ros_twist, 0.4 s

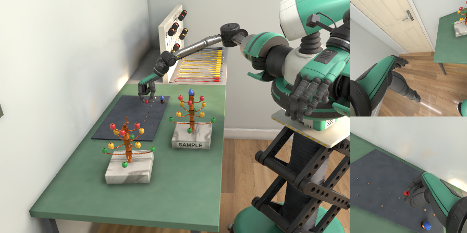R 434 -582 890, 17 20 -97, 77 -64 1, 4, tips 15 34 124, 16 61 125, 6 44 72, -10 40 63, -21 39 57. L 400 269 1187, 0 0 -100, -100 0 0, 96, tips 15 12 123, 21 -106 124, 4 -106 125, -13 -107 122, -28 -104 102. Base. Camera 996 698 1537, -43 -77 -47, -86 51 -6

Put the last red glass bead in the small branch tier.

right_twist: {linear: {x: 0.118, y: 0.172, z: 0.097}, angular: {x: 0.00, y: 0.00, z: 0.00}}
right_gripper: {position: 0.000}
right_thumb: {thumb_x: -0.002, thumb_y: 0.002, thumb_z: 0.001}
right_index: {index_x: 0.001, index_y: -0.004, index_z: 0.001}
right_middle: {middle_x: 0.000, middle_y: 0.001, middle_z: -0.011}
right_ring: {ring_x: 0.000, ring_y: 0.000, ring_z: -0.011}
right_little: {little_x: 0.000, little_y: 0.003, little_z: -0.004}
left_twist: {linear: {x: 0.000, y: 0.000, z: 0.000}, angular: {x: 0.00, y: 0.00, z: 0.00}}
left_gripper: {position: 0.096}
left_thumb: {thumb_x: 0.000, thumb_y: 0.000, thumb_z: 0.000}
left_index: {index_x: 0.000, index_y: 0.000, index_z: 0.000}
left_middle: {middle_x: 0.000, middle_y: 0.000, middle_z: 0.000}
left_ring: {ring_x: 0.000, ring_y: 0.000, ring_z: 0.000}
left_little: {little_x: 0.000, little_y: 0.000, little_z: 0.000}
cmd_vel: {linear: {x: 0.000, y: 0.000}, angular: {z: 0.000}}
